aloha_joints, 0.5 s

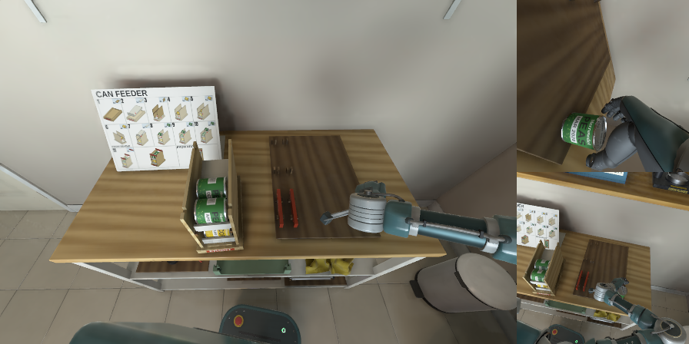R joints 83 61 -117 125 17 -88 64, 469 -295 906, 6 -65 -76, 100 8 0, 80, tips 14 0 124, 21 94 125, 4 95 125, -13 95 122, -27 92 108. Torso joints 733. Base. Head 9 52. Camera 127 8 1447, 61 10 -79, 16 -99 0
[1.446, 1.060, -2.034, 2.190, 0.291, -1.535, 1.119, 0.83, 0.014, 0.000, 0.124, 0.021, 0.094, 0.125, 0.004, 0.095, 0.125, -0.013, 0.095, 0.122, -0.027, 0.092, 0.108, 0.733, 0.000, 0.000, 0.000, 0.164, 0.903]

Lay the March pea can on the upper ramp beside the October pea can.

[1.398, 1.030, -2.061, 2.141, 0.244, -1.510, 1.166, 0.83, 0.015, -0.001, 0.124, 0.021, 0.095, 0.125, 0.004, 0.095, 0.125, -0.013, 0.095, 0.122, -0.027, 0.096, 0.106, 0.734, 0.000, 0.000, 0.000, 0.164, 0.903]
